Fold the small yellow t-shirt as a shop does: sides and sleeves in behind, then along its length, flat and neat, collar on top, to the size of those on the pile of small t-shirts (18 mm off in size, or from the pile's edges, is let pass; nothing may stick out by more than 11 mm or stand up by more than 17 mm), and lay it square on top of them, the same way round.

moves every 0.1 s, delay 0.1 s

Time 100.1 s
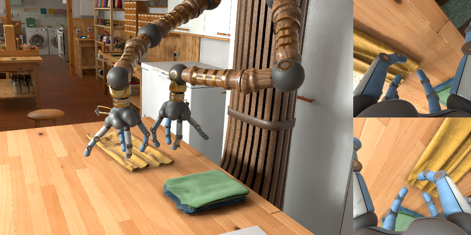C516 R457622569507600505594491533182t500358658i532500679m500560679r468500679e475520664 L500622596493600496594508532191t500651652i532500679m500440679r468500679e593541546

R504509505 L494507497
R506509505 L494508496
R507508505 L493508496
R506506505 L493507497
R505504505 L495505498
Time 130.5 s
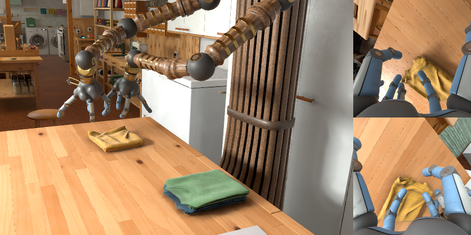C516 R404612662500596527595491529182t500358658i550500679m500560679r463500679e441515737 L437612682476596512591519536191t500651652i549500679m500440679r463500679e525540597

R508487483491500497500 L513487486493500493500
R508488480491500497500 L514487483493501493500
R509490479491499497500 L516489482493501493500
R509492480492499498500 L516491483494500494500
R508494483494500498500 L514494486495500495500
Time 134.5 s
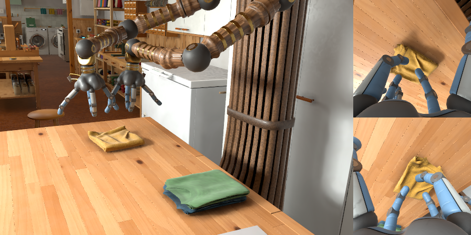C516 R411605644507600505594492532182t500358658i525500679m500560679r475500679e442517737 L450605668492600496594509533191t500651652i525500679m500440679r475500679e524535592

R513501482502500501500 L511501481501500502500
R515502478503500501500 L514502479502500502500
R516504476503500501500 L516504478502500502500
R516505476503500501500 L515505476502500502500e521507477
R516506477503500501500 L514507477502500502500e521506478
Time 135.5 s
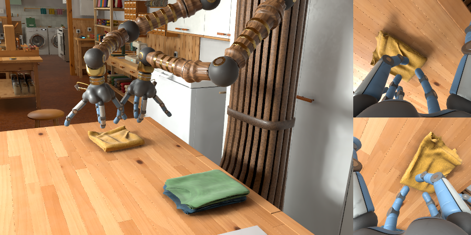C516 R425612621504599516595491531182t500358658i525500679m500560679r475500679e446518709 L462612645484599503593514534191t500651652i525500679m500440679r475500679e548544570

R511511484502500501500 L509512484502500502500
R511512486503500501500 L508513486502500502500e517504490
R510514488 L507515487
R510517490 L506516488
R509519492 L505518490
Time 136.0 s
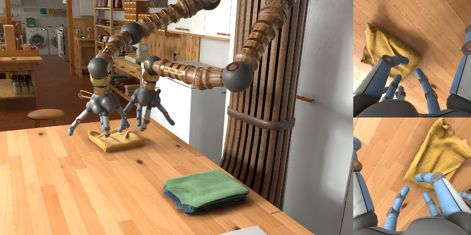C516 R430620613503598519595491531182t500358658i525500679m500560679r475500679e451521698 L466619637481598506593516534191t500651652i525500679m500440679r475500679e558547566

R508519494 L504519491
R506517496 L503517493
R506514497 L502513496
R504508499 L502509497
R502504500 L501506499
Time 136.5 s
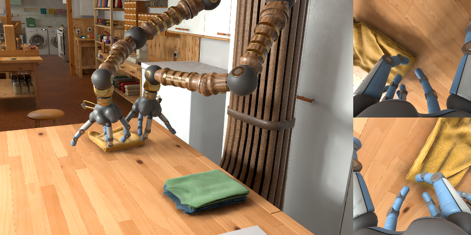C516 R433628611503598519595491531182t500358658i525500679m500560679r475500679e455525694 L467628633481598506593515534191t500651652i525500679m500440679r475500679e562550566

hold
R502500501 L501500501
hold
R501500501
hold
hold
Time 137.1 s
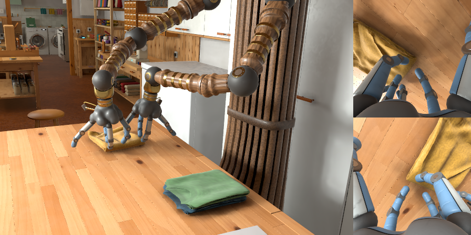C516 R433629610503598519595491531182t500358658i525500679m500560679r475500679e455525693 L467629633481598506593516534191t500651652i525500679m500440679r475500679e562550566

hold
R501499502 L500499501
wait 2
L501500501
hold
R501500501 L501501501
R501501501 L501502501
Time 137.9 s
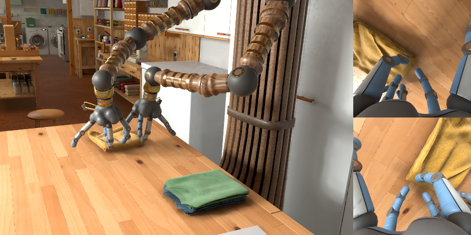C516 R433629611503598519595491531182t500358658i525500679m500560679r475500679e455525694 L467629634481598506593516534191t500651652i525500679m500440679r475500679e562550566

R501503501 L501503501e497498500
R501505501 L501505501
R501506501 L501506500
R500507501 L501507500
R500506501500499501500 L500507500
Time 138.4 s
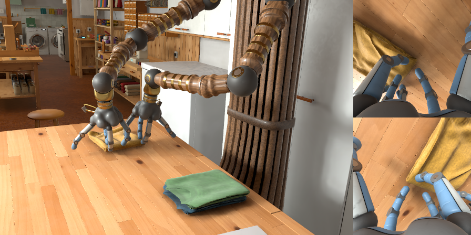C516 R433632611503598519595491531182t500358658i525500679m500560679r475500679e457526693 L467632633482598506593515534191t500651652i525500679m500440679r475500679e562551567

R501506501 L501507501501500499500
R501505501e503499493 L501506501
R500504501 L501504501500500500500
L501502501
L501501501
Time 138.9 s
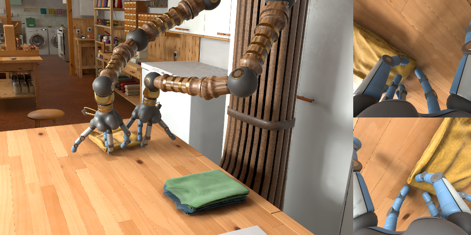C516 R433635611502598519594492532182t500358658i525500679m500560679r475500679e457527691 L467634634482598507593515535191t500651652i525500679m500440679r475500679e562552568

hold
R501500501
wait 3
R501500501
hold
R501501501
hold
hold
Rr500499500
hold
L501501501
Rr500499501
R501501501
hold
Rr498500501 L500500500
hold
Rr496501501
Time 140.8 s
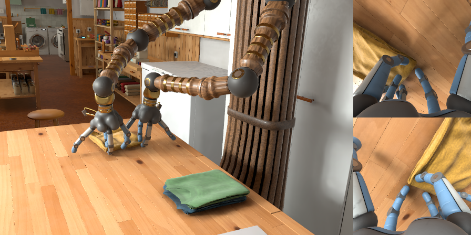C516 R433635611502598519594492532182t500358658i525500678m500560679r476500679e458527691 L467635634482598507593515535191t500651652i524500678m500440679r475500679e562552568

hold
Rr495501501
Rr495501501
Li495500500r503500500
R501500501 Li494500500r506500500
Rr496500502 Li494500500r506500500
Rr499499502 Lr506500499
Rr502498501 Li497501500
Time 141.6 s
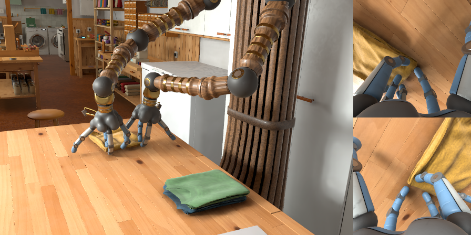C516 R433635611502598519594492532182t500358658i525500678m500560679r474501679e458527691 L467634634482598507593515535191t500651652i520499679m500440679r480500680e562552568

Rr504498501
hold
hold
Rr499499500
Rr496500499
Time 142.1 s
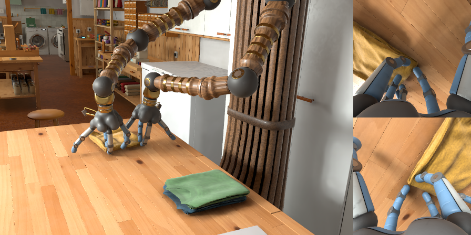C516 R433635611502598519594492532182t500358658i525500678m500560679r478499679e458527691 L466634634482598507593515535191t500651652i519500679m500440679r482500679e562552568

Rr494501500
Rr494502500
Rr497502501
Ri494500500
Rr506500500
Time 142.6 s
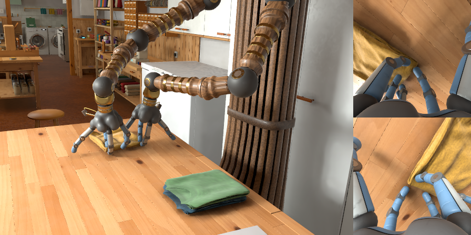C516 R433635611502598519594492532182t500358658i524500678m500560679r474500678e458527691 L466634634482598507593515535191t500651652i519500679m500440679r482500679e562552568

Ri494500500
Ri495499500r506499500
Rr506499500
hold
Rr503500500
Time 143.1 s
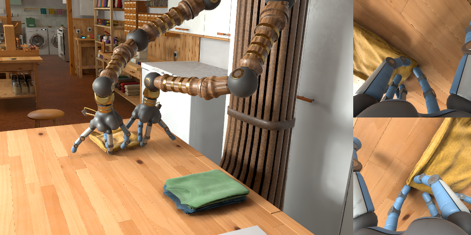C516 R433635611502598519594492532182t500358658i519501679m500560679r482500679e458527691 L466634634482598507593515535191t500651652i519500679m500440679r482500679e562552568

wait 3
Li494500499r506500499
hold
Li494500499r506500499
Li494501499r506500499
Li494501499
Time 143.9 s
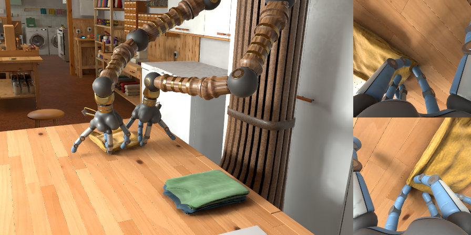C516 R433635611502598519594492532182t500358658i519501679m500560679r483500679e458527691 L467634634482598507593515535191t500651652i516499680m500440679r486500679e562552568

Lr504500499
hold
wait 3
Ri494500499r506500499
hold
Ri494499499r506500499
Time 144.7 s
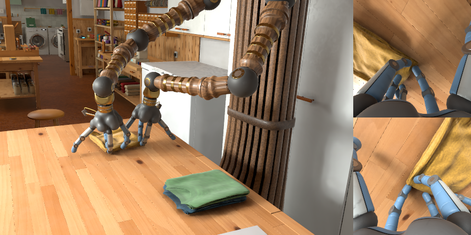C516 R433635611502598519594492532182t500358658i517501680m500560679r486500679e458527691 L466634634482598507593515535191t500651652i514499680m500440679r487500680e562552568

Ri494499499r505500500
Ri494499499r503500500
Ri493499499
L501502500
hold
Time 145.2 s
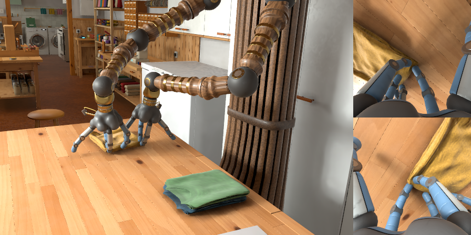C516 R433634611502598520595492532182t500358658i515501682m500560679r488500680e458527691 L467634634482598507593515535191t500651652i514499680m500440679r487500680e562552568

hold
hold
hold
Li487501493r513500493
hold
Li487501493r513500492
Li487501492r512499493
hold
Lr512500493
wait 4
Ri489499494r512500493
Ri487499493r513500492
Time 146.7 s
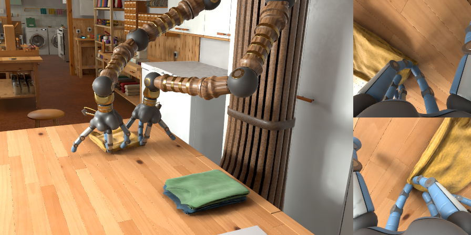C516 R433634611502598520594492532182t500358658i515501682m500560679r488500680e458527691 L467634634482598506593515535191t500651652i510499678m500440679r491500678e562552568

Ri487499493r512500493
Ri487499493r511499493
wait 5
R502501501 L501499501
R502499501 L501498501
R501496501r511500493 L500495501
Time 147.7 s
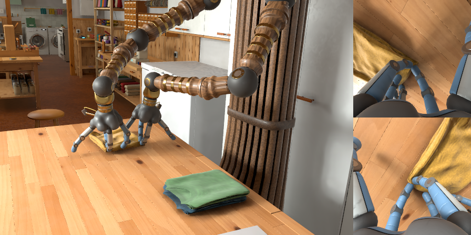C516 R433634611502598520594492532182t500358658i514500681m500560679r493500677e457527691 L467634634482598506593515535191t500651652i510499678m500440679r491500678e562552568

R501492501i487500493 L500491501
R500489502499501499500 L500489502
R500488502i487500493 L501489502
R501489502 L501489502
R501490502 L500490501
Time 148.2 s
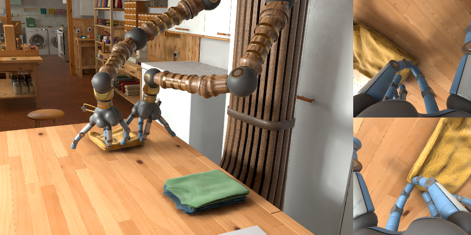C516 R433630611503598519595491531182t500358658i513500680m500560679r493500677e455525694 L466629634482598507593515535191t500651652i510499678m500440679r491501678e562550567

R500489502 L500490501
R500489502 L500490502
R500492501 L500492502
R501495501 L500495501499501500500
hold
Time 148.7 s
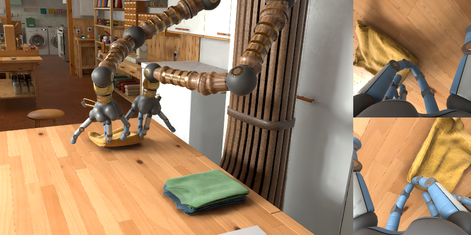C516 R433625612503598518595491531182t500358658i513500680m500560679r493500677e453523696 L466624635482598506593515534191t500651652i510499678m500440679r491501678e561549566

L501499501500500500500
Le498497499
R501499501499500500500
hold
hold
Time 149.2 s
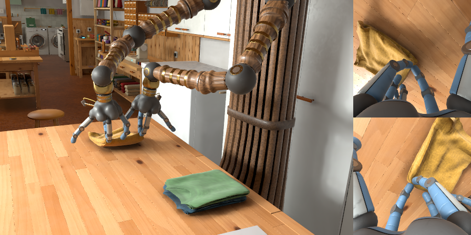C516 R433625612503598518595491531182t500358658i513500680m500560679r493500677e453523697 L466624635482598506593515534191t500651652i510499678m500440679r491501678e560548566

R500498501 L501499501
R500497502 L500497502
R500493503 L499493503499500500500
R499490505499500500500 L498490504499500499500
R497487506498500499500 L498487506499500499500
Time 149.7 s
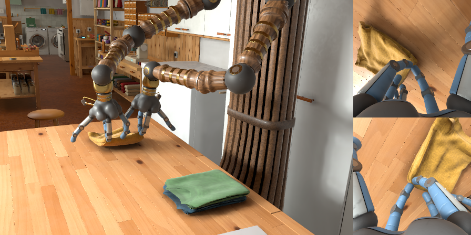C516 R432622613503598517595492531182t500358658i513500680m500560679r493500677e452523699 L465622636483598505593514534191t500651652i510499678m500440679r491501678e558548566

R497484507498500499500 L497485507498500499500
R496482508498500499500e492492510 L496483507498500498500
R496481508498500499500e492491511 L496482507498500498500
R496481508498500499500e493493511 L496482508
R497481508498500499500e494494511 L496482508498500499500
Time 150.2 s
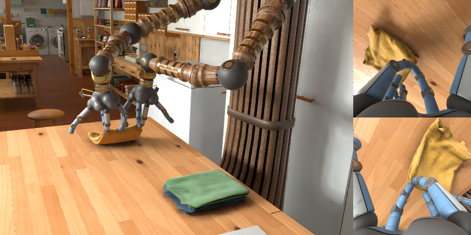C516 R430614616504599513595492532182t500358658i513500680m500560679r493500677e447519707 L463614639485599503593513533191t500651652i510499678m500440679r491501678e551544568

R497482508498500499500e494494510 L497481508498500498500
R497482507498500499500 L497481508498500498500
R496481507498500499500 L496482507498500498500
R496480508498500499500 L496482507e483487504
R497481508498500499500 L497482508499500499500
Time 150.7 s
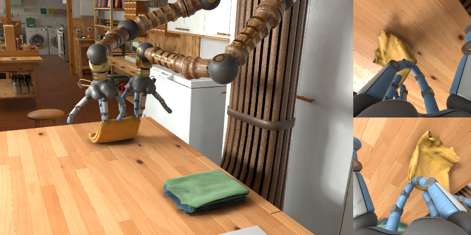C516 R427604620506599509594492532182t500358658i513500680m500560679r493500677e443516715 L461604643489599499594511533191t500651652i510499678m500440679r491501678e542538570

R497482507498500499500 L497482507498500498500
R497482507 L497482507498500498500
R497483507499500499500 L497484507
R498486505498500499500 L497486505499500499500
R498489504 L499489504
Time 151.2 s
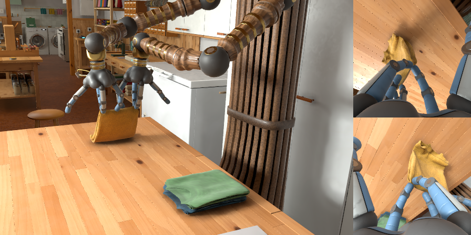C516 R425594623507600506594491532182t500358658i513500680m500560679r493500677e441513722 L458595646491600497594510533191t500651652i510499678m500440679r491501678e535533573

R499492503 L499492503499500499500
R501495501 L500496501
L501498500
R502499500
hold
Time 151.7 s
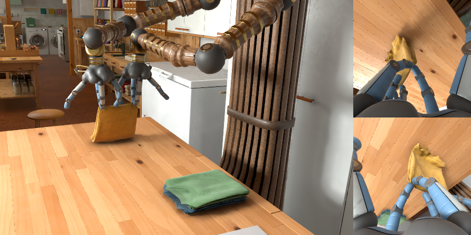C516 R424592625508600505594491532182t500358658i513500680m500560679r493500677e441512723 L458592647493600495594509533191t500651652i510499678m500440679r491501678e533532574

hold
hold
hold
R502499499 L502500499
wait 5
R501498500 L502498500
R501495500 L502495500
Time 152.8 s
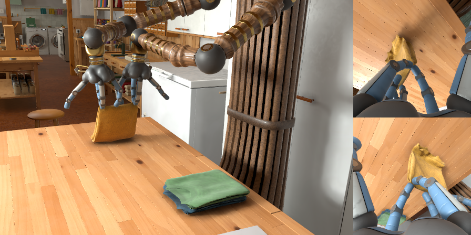C516 R425592624508600505594491532182t500358658i513500680m500560679r493500677e441512723 L458592647493600495594509533191t500651652i510499678m500440679r491501678e533532574

R501491500 L501492500
R501488501499499500500e497493499 L501489501
R501486502e497491500 L501485501e494491499
R500483502 L500482501
R501481501 L500481502
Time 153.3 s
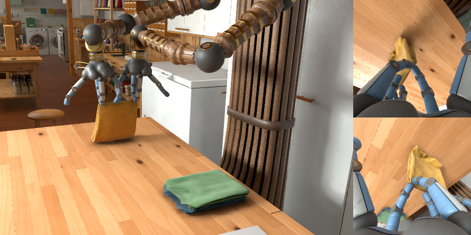C516 R424586625508600504594491533182t500358658i513500680m500560679r493500677e439509724 L458586647492600495594509533191t500651652i510499678m500440679r491501678e532529574

R501482501 L501482502
R501482502 L501482501e493490499
R500482502 L500482501e491481495
R500481501 L500482502e490476494
R501481501 L500482501e492479495
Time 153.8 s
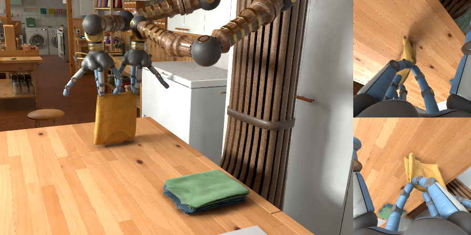C516 R424576626508600504594492533182t500358658i513500680m500560679r493500677e438504726 L457576648492600495594509533191t500651652i510499678m500440679r491501678e527521572

R501482501 L501482501e494485497
R501482501 L501482501e493483497
R501484501 L501484501e493480496
R501487501 L501487501e494482497
R501491501 L501491501e497489498
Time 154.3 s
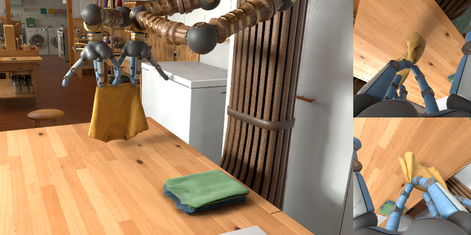C516 R423567626508600504594491533182t500358658i513500680m500560679r493500677e437500726 L457567649492600495594509533191t500651652i510499678m500440679r491501678e524511570

R502495500 L501494500
R502497500
hold
hold
hold
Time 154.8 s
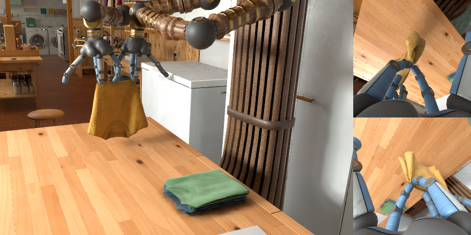C516 R423565627508600504594491533182t500358658i513500680m500560679r493500677e436499727 L456566649493600495594509533191t500651652i510499678m500440679r491501678e524510570

hold
hold
hold
hold
hold
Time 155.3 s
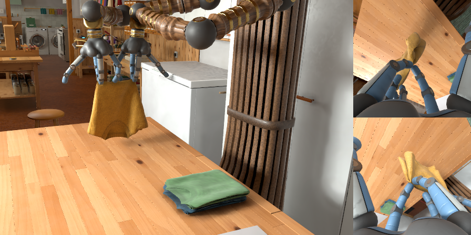C516 R423565627508600504594491533182t500358658i513500680m500560679r493500677e436499726 L456566649493600495594509533191t500651652i510499678m500440679r491501678e524510570

hold
hold
hold
hold
hold
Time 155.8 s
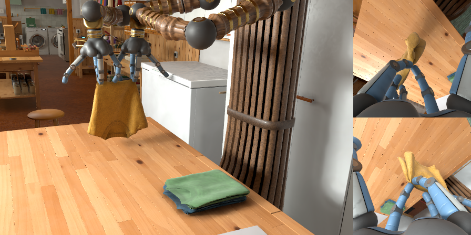C516 R423565627508600504594491533182t500358658i513500680m500560679r493500677e436499726 L456566649493600495594509533191t500651652i510499678m500440679r491501678e524510570

hold
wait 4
R502499500500501501500 L503499499
L504498499500501500500
R503497500501502501500 L505497498500502500500
R504496501501504500500 L506496497500503500500
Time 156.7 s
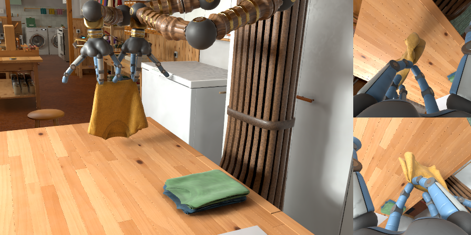C516 R424565627507600505595492531182t500358658i513500680m500560679r493500677e436499726 L458565649493600495595509531191t500651652i510499678m500440679r491501678e524510569

R505495502500505500500 L508495496500505500500
R505494502500506500500 L509494495500506500500
R506492503500507500500 L511492494500507500500
R508492504500508500500 L513492493500508500500
R509492505500509500500 L514492493500509500500e507493488
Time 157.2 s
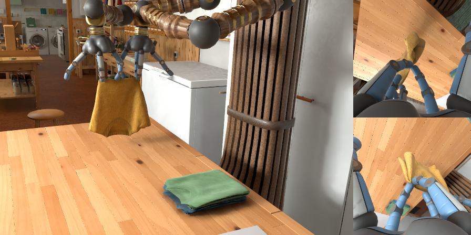C516 R426562628507600504598492520182t500358658i513500680m500560679r493500677e436499729 L462562646492600496598509519191t500651652i510499678m500440679r491501678e527509565

R510493505500510500500 L516493492500510500500e507483484
R512495506500511500500 L518495491500511500500e509478481
R514498506500512500500 L519497490500512500500e512486482
R516499507501512500500e500503506 L521499490500512499500e515496484
R518499507501513500500e501503505 L522499490501513499500e517500484
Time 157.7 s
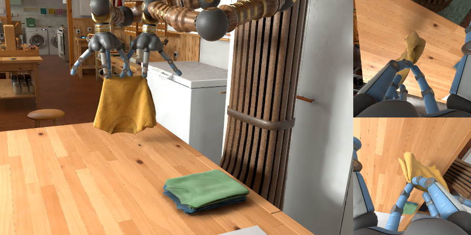C516 R432560632508600502600493498182t500358658i513500680m500560679r493501677e436501734 L471560641491600498600509498191t500651652i510499678m500440679r491501678e533502556

R519498507501513500500e501504505 L522499490501513500500e518501484
R520499508501512499500e501504504 L522499490501512500500e519501484
R520499508502512499500e499496505 L522499490501512500500
R521499508502512500500e497488504 L522499491502512499500
R522499508502512500500e498492504 L522500491502512499500
